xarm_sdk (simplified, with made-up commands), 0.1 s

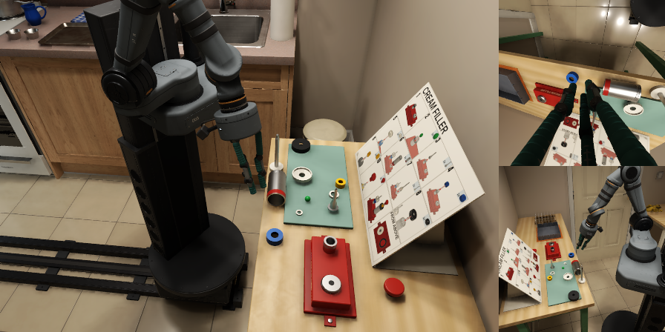R 431 -81 982, 37 -8 -93, -92 13 -37, 23. Base. Camera 863 -567 1615, -51 55 -66, 75 66 -2
arm.set_servo_cartesian([431.1, -80.6, 981.9, -158.0, -1.8, -98.5])
arm.set_gripper_position(150)
base.move(0.0, 0.0, 0.0)

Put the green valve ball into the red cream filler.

arm.set_servo_cartesian([445.0, -49.1, 973.9, -158.6, -6.4, -79.9])
